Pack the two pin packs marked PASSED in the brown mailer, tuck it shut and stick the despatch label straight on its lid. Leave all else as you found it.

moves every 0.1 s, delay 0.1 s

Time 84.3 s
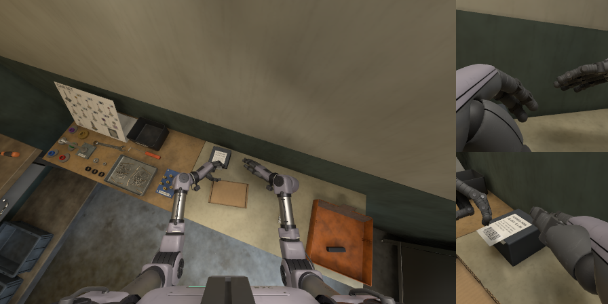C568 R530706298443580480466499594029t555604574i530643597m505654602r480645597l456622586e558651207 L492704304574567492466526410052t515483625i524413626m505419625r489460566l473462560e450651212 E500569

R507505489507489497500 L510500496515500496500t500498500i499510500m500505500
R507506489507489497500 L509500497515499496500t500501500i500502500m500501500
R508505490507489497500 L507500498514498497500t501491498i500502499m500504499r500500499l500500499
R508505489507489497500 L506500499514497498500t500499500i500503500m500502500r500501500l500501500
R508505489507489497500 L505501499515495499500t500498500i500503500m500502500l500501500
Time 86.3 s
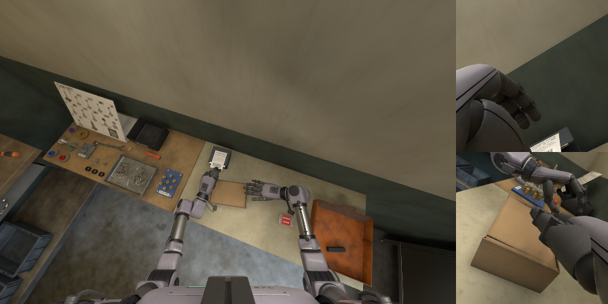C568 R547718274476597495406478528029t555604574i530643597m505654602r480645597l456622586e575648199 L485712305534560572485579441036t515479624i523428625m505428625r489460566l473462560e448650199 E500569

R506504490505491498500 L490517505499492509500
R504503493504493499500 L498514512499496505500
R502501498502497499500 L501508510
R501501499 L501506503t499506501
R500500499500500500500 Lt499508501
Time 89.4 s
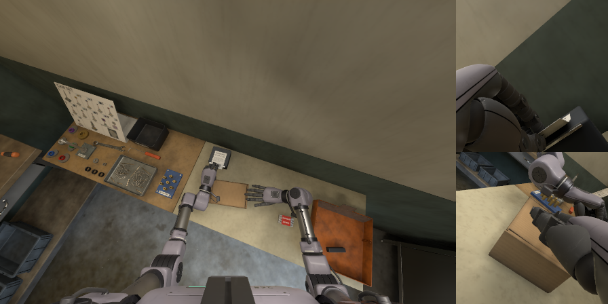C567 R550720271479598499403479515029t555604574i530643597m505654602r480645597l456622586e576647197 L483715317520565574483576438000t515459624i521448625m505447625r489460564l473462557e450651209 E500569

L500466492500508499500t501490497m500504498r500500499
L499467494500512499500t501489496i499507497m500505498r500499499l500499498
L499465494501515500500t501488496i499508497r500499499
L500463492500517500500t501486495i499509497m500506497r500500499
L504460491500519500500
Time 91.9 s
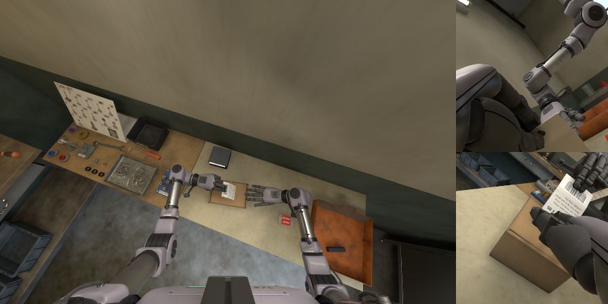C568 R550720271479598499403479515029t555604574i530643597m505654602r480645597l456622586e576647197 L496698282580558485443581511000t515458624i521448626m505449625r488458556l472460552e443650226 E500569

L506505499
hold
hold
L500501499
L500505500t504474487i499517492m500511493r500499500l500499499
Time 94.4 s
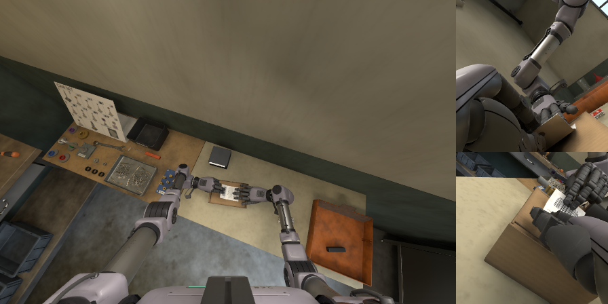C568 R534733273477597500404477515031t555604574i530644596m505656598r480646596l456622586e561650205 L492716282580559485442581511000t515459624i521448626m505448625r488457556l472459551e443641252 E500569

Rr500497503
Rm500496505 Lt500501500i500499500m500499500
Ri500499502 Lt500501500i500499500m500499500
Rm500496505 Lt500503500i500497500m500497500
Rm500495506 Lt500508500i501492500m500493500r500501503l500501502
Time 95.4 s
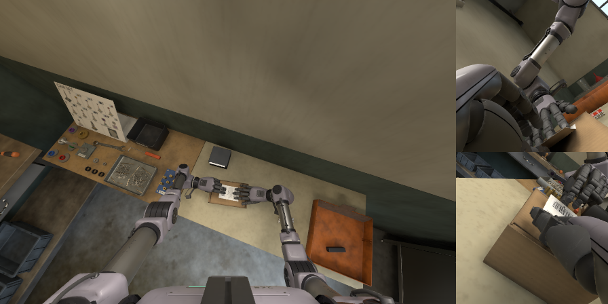C568 R534733273476597500404476514030t555604574i530643598m505654601r480644598l456622586e561650205 L493716282580559485442581511020t515473624i522437626m505438625r489460564l473463558e443641252 E500569

Ri500499500m500493507r500498503 Lt500501500
Ri500499500 Lt499499500r500500501
Ri500499499m500493508r500498502
Ri500500499r500499501 Lt499498500
Ri500501497 Lt500498500
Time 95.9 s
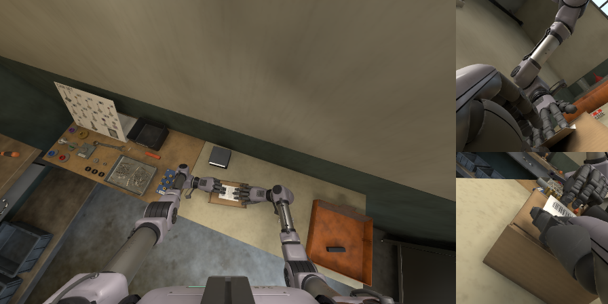C568 R534733273476597500404476514030t555604574i530643598m505654601r480644598l456622586e561650205 L492716282580559485442581511020t515473624i522437626m505438625r489460566l473463559e443641252 E500569

Ri500501496 L499500500t500498500l500500501
Ri500502495m500493507 L494499501t500497500
Ri500503494m500493507 L487499502
Ri500500499m500492508 L480497503
Ri500500502m500491509 L475494504
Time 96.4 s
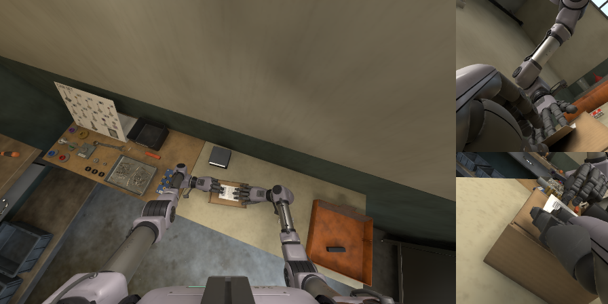C568 R534733273476597500404476514031t555604574i531646592m505655600r480645597l456622586e561650205 L488716283580559485442581511017t515469624i522437626m505438625r489460566l473463560e442640253 E500569

Ri500498504 L467489503
Ri500498504m500491510 L462482504
Ri500498502r500498502 L463480504
L469483504
Ri500499501m500490510 L483490502
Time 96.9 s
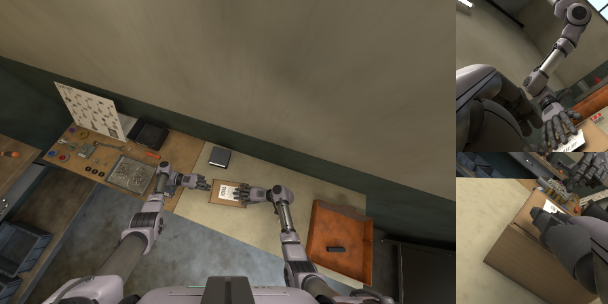C568 R534733273476597500404476515030t555604574i530644596m505654601r480645598l456622586e561650205 L470708285579559485442581511016t515469624i522437626m505438625r489460566l473463560e431644243 E500569

Rm500490510
Ri500499502
Ri500499501m500490510 L500500500
Rm500490511 L498499500t500502500i500498499m500498500
R496503500 L490493501t500505500i500495499m500494500
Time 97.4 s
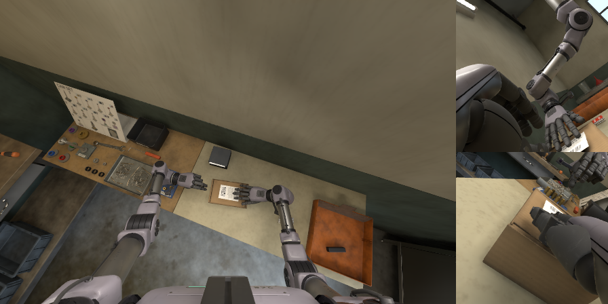C568 R534733273476597500404476514030t555604574i530643597m505654601r480644598l456622586e561650205 L468706285580559485442581511016t515469624i522437626m505438625r489460566l473463560e428644242 E500569

R490503501 L479484503t500508500i501492500m500491500
R482504503i500499501m500491510r500499501 L467476504t500510500i501490500m500490500
R477504504i500500501 L461472505t500511500i501490500m500490500
R476504504i500501500m500491509 L464474505t500511500i501489500m500490500
R476504503m500490510 L472480503t500511500i501490500m500490500
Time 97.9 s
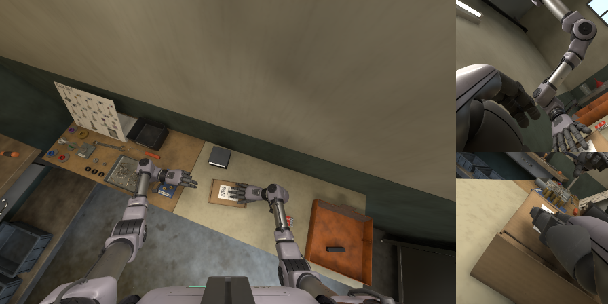C568 R526733275475597500404476515030t555604574i530643597m505654602r480644598l456622586e556651207 L453696287579559485442581511043t515482624i523424625m505424625r489460566l473463560e418642237 E500569

R477503503m500492508 L484488502
R477503503m500491508r500500499 L494496501
R481503503
R484503502r500500501
R494504496m500491509r500501500
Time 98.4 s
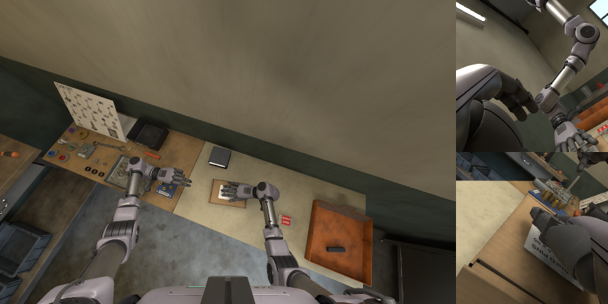C568 R516733278476597500404476515029t555604574i530644597m505652603r480644598l456622586e547650209 L448691288580559485442581511060t515491624i524416625m505416625r489460566l473463560e413641237 E500569

R505504490m500492508
R515504487 L500500499
R521504488m500491509
R525503491m500490510
R527503493i500497503
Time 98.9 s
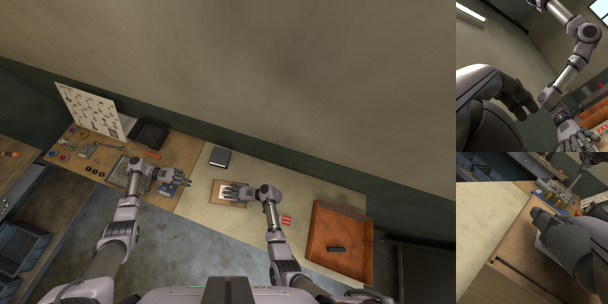C568 R520733274476597500404477515030t555604574i530644597m505654601r480645597l456622586e549650206 L448691288580559485442581511060t515491624i524416625m505416625r489460566l473463560e413641237 E500569

R527503495
R527504496i500498501m500490511
R526504496i500501498
R525504496
R519504497i500499500
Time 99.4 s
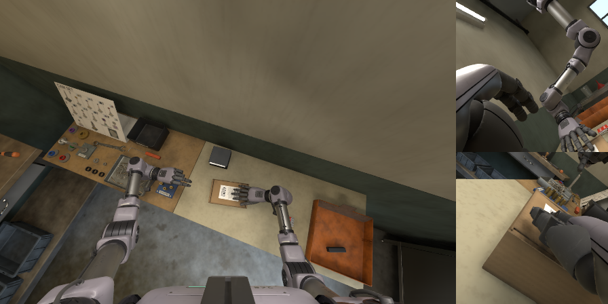C567 R533733273477597500404477515030t555604574i530644596m505654601r480645597l456622586e559650204 L448691288580559485442581511060t515491624i524416625m505416625r489460566l473463560e413641237 E500569

R514504498i500499501m500490511
R510504499i500499501m500490511
R509503500i500498503m500490510
R507498500i500499502m500489511
R506492499r500498502
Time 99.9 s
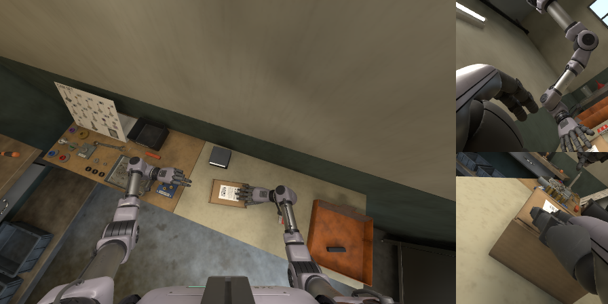C568 R538733273477597500404477514030t555604574i530643596m505655601r480645597l456622586e564650205 L448691288580559485442581511060t515491624i524416625m505416625r489460566l473463560e413641237 E500569

R504485498m500489510r500499501
R505479498
R512472498m500501499r500501499
R520465497m500508493
R526461496m500509492
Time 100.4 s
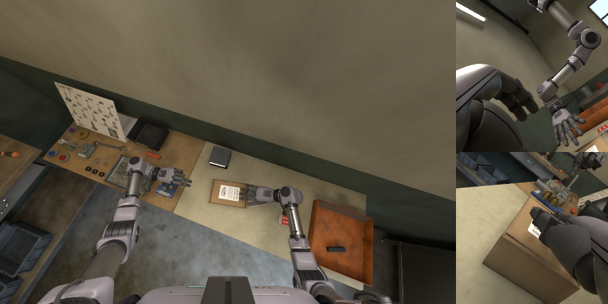C568 R542722272479598500403479515025t555604574i530643597m505645610r480644598l456622586e567649199 L448691288580559485442581511060t515491624i524416625m505416625r489460566l473463560e413641237 E500569

R527461495m500506494
R524466496
R519474497
R511485498
R504495499
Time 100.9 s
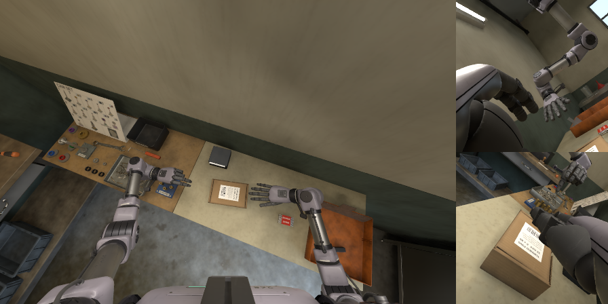C568 R554704270479598500403480515029t555604574i530643598m505653602r480645598l456622586e585643192 L448691288580559485442581511060t515491624i524416625m505416625r489460566l473463560e413641237 E500569

hold
hold
hold
R500500500
hold
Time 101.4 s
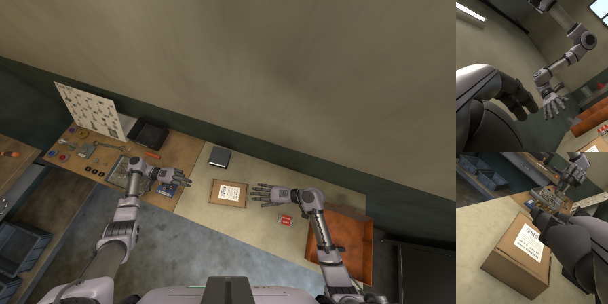C568 R554704270479598499403479515029t555604574i530643598m505653602r480645598l456622586e587643192 L448691288580559485442581511060t515491624i524416625m505416625r489460566l473463560e413641237 E500569

hold
hold
hold
hold
hold
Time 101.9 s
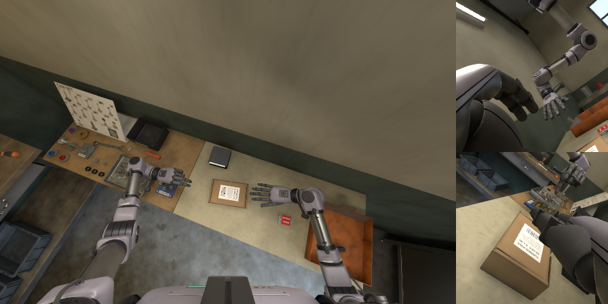C568 R554704270479598499403479515029t555604574i530643598m505653602r480645598l456622586e587643192 L448691288580559485442581511060t515491624i524416625m505416625r489460566l473463560e413641237 E500569

done
